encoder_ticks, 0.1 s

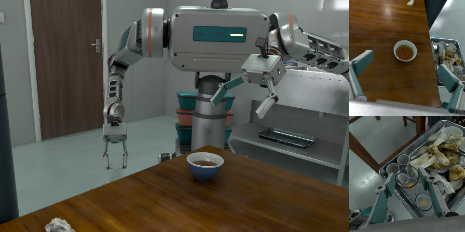R joints -58 28 12 125 -137 11 -26, 272 -400 603, 75 16 -64, 21 -98 0, 56. L joints 81 30 -71 111 -142 73 6, 619 -22 922, 44 -58 -68, -80 -60 0, 144. Torso joints 207. Camera 1373 -193 1093, -97 2 -25, 1 100 3
1390,2366,2187,3469,489,2176,1754,56,2968,2385,1241,3309,437,2873,2120,144,207

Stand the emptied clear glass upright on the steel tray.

1415,2366,2155,3429,497,2144,1749,47,2968,2385,1241,3309,437,2873,2120,144,207
